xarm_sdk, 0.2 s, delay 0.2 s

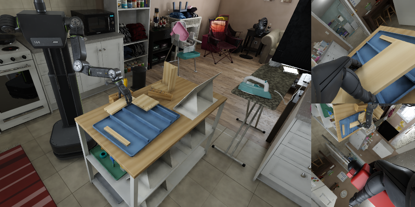R 489 -288 1398, 100 5 -4, -5 99 -10, 31, tips 13 -3 105, 21 44 100, 4 38 100, -12 40 99, -24 48 90. L 532 478 923, 1 0 -100, -83 -56 -1, 74, tips 11 2 104, 17 -85 105, 2 -85 105, -10 -85 102, -23 -80 89. Base. Camera 1587 342 1646, -77 28 -57, 29 95 7
right.set_servo_cartesian([488.5, -288.2, 1397.6, -113.3, 83.6, -110.6])
right.set_gripper_position(332)
right.move_thumb(13.2, -2.8, 105.5)
right.move_index(21.3, 44.4, 99.9)
right.move_middle(3.8, 38.1, 99.9)
right.move_ring(-12.1, 39.8, 98.8)
right.move_little(-23.7, 47.8, 89.5)
left.set_servo_cartesian([531.9, 478.4, 922.9, -179.7, -0.1, -55.8])
left.set_gripper_position(777)
left.move_thumb(10.7, 1.6, 104.4)
left.move_index(17.5, -84.6, 105.3)
left.move_middle(2.5, -84.8, 105.3)
left.move_ring(-10.4, -85.2, 101.8)
left.move_little(-23.4, -80.1, 89.4)
base.move(0.0, 0.0, 0.0)

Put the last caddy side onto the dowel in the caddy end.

right.set_servo_cartesian([488.2, -288.5, 1398.1, -114.3, 83.5, -111.6])
right.set_gripper_position(175)
right.move_thumb(9.7, 22.8, 107.8)
right.move_index(16.3, 31.6, 92.8)
right.move_middle(4.6, 31.4, 94.8)
right.move_ring(-8.5, 31.6, 93.2)
right.move_little(-20.3, 41.5, 86.5)
left.set_servo_cartesian([515.2, 499.0, 926.7, -180.6, 7.1, -55.9])
left.set_gripper_position(619)
left.move_thumb(15.5, -51.4, 92.4)
left.move_index(16.7, -54.3, 106.2)
left.move_middle(4.0, -69.2, 105.2)
left.move_ring(-9.8, -75.9, 102.9)
base.move(-0.1, -0.1, 0.0)
